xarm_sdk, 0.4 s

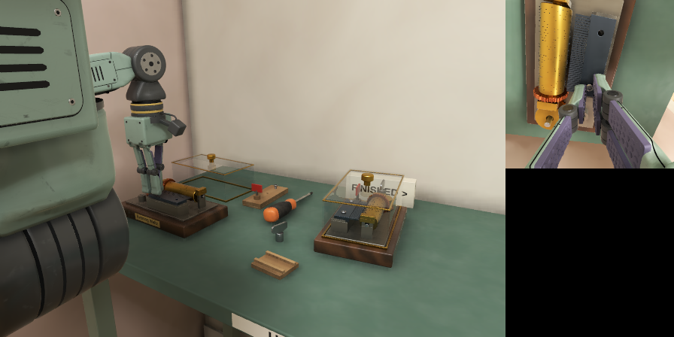R 630 264 898, 0 0 -100, -100 -4 0, 8. Base. Camera 80 -282 1143, 84 47 -28, 48 -88 -3
arm.set_servo_cartesian([629.9, 264.4, 898.0, 179.7, 0.1, -88.0])
arm.set_gripper_position(56)
base.move(0.0, 0.0, 0.0)

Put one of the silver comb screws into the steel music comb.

arm.set_servo_cartesian([634.8, 262.0, 897.9, 179.7, 0.1, -144.0])
arm.set_gripper_position(0)
